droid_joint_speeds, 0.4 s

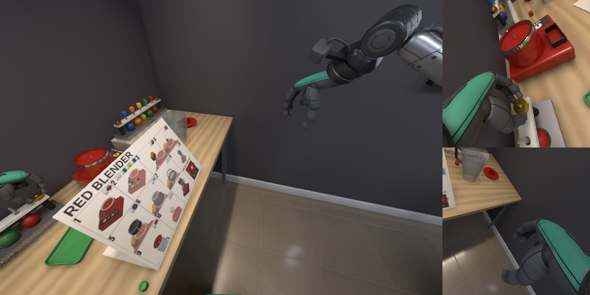R joints 86 61 -58 110 77 -84 31, 497 -218 367, -1 1 -100, 97 26 -1, 63, tips 15 7 125, 24 85 125, 6 85 125, -10 40 66, -22 39 59. L joints -9 66 25 68 88 -61 -40, 406 654 112, 1 0 -100, -100 9 -1, 25, tips 16 -27 124, 25 -68 126, 6 -66 125, -10 -43 56, -22 -42 51. Torso joints 320. Base. Head 0 36. Camera 112 0 567, 78 0 -63, 0 -100 0

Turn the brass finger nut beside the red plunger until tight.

[0.00, 0.00, 0.00, 0.00, 0.00, 0.00, 0.00, 0.35, 0.000, 0.000, 0.000, 0.000, 0.000, 0.000, 0.000, 0.000, 0.000, 0.000, 0.000, 0.000, 0.000, 0.000, 0.000, -0.39, -0.06, 0.25, 0.45, -0.69, 0.24, 1.32, 0.63, -0.002, 0.013, 0.000, 0.000, -0.013, 0.000, 0.000, -0.015, 0.001, 0.001, -0.001, 0.008, -0.001, 0.002, 0.003, 0.000, 0.000, 0.000, 0.000, 0.00, 0.00]
